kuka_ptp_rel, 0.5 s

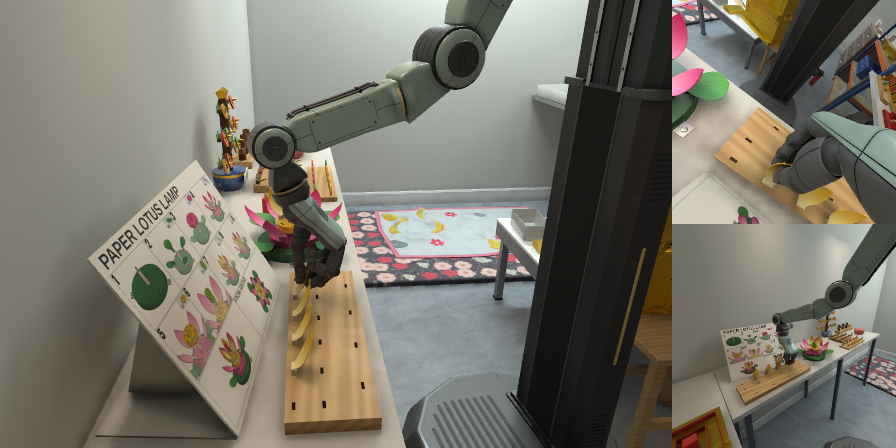R joints -8 23 51 5 -94 -166, 534 55 66, 29 -3 -96, -95 12 -29, 0, tips 20 47 149, 31 63 150, 8 65 150, -14 49 80. Torso joints 834. Base. Camera 638 878 517, -18 -91 -38, -98 19 0

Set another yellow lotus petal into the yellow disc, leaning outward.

PTP_REL {A1 0.05, A2 -0.81, A3 3.06, A4 0.00, A5 -2.23, A6 0.15}
SET_thumb({thumb_x 0.9, thumb_y 3.6, thumb_z -2.0})
SET_index({index_x -1.3, index_y -3.1, index_z -1.1})
SET_middle({middle_x -0.9, middle_y -1.1, middle_z -1.1})
SET_ring({ring_x 0.0, ring_y 0.1, ring_z -4.6})
